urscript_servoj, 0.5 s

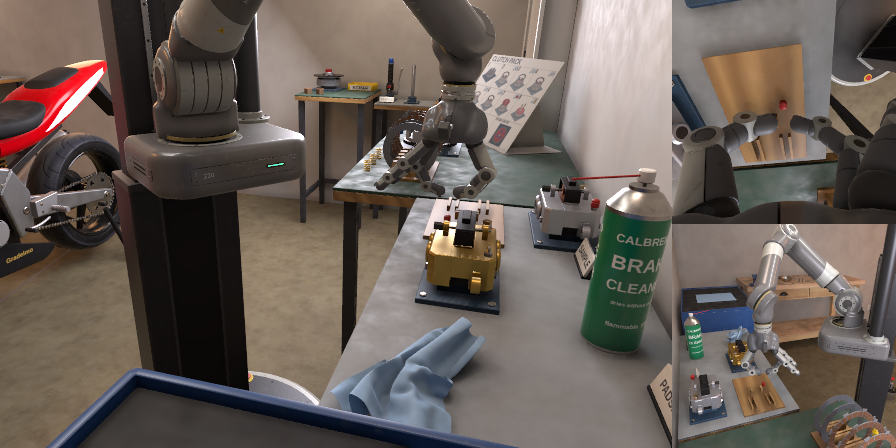R joints 3 47 72 120 -74 69 -127, 327 369 61, 0 0 -100, -89 -46 0, 14, tips 0 -20 158, 30 125 157, 0 18 160, -30 123 159. Torso joints 734. Base. Camera 951 -346 357, -75 55 -36, 59 81 1
servoj([0.0450, 0.8176, 1.2636, 2.0861, -1.2919, 1.1964, -2.2127])
rq_move(231)
set_thumb([0.000, -0.020, 0.158])
set_index([0.030, 0.125, 0.157])
set_middle([0.000, 0.018, 0.160])
set_ring([-0.030, 0.123, 0.159])
set_torso([0.734])
set_base([0.000, 0.000, 0.0000])

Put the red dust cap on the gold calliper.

servoj([0.0060, 0.8668, 1.1859, 2.1068, -1.3507, 1.1124, -2.1360])
rq_move(232)
set_index([0.030, 0.126, 0.157])
set_ring([-0.030, 0.126, 0.156])
